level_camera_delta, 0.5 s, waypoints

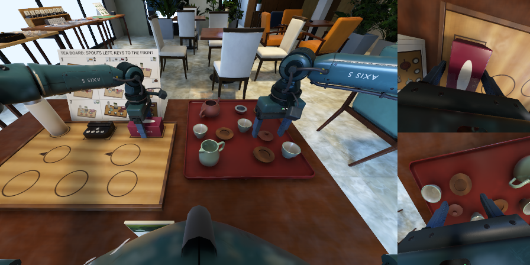R 223 322 346, 0 100 -1, -100 0 -7, 74. L -205 381 441, 0 100 0, -1 0 -100, 80. Base. Head 0 43. Camera 1178, 0 68 73, 100 0 0

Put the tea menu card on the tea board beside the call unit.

L499429461501503500464 B500500500 E499499
